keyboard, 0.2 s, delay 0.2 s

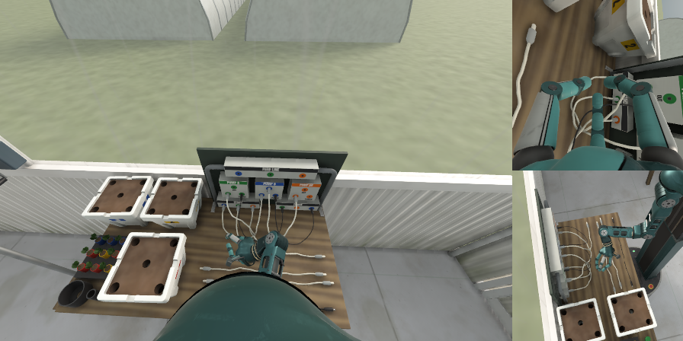R -108 777 294, -67 52 53, 32 -44 84, 24, tips 0 -20 152, 17 10 152, -17 10 152. Base. Camera 1694, 0 74 67, 100 0 0

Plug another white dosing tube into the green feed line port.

> a20 f22 s19 k1 q8 l1
